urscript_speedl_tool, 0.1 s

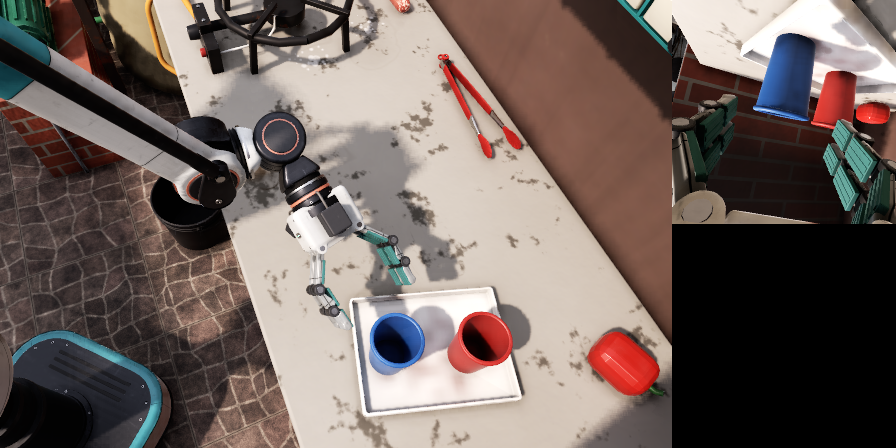R 85 646 236, 54 42 -73, 80 0 60, 98. Camera 770, 5 88 48, 100 -5 0

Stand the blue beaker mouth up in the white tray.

speedl(in_tool([-0.099, -0.006, -0.174, 0.00, 0.00, 0.00]), a=5)
rq_move(47)
